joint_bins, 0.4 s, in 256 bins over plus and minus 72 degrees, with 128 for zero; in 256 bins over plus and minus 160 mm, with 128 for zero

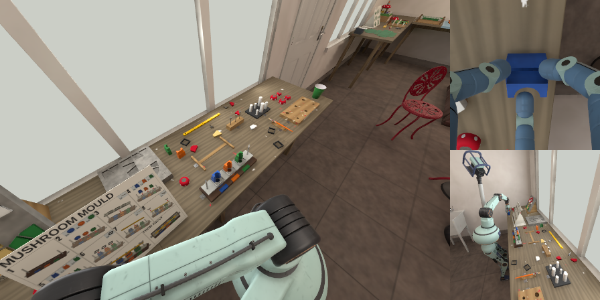R joints -68 67 47 -6 64 -77, 245 640 58, 0 0 -100, -84 54 0, 30, tips 0 -23 147, 20 12 147, -20 11 147. Torso joints 298. Base. Camera 24 155 725, 44 -45 -78, -72 -70 0

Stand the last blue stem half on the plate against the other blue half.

128 128 128 128 128 128 11 128 138 128 120 123 128 138 122 128 128 128 128 128
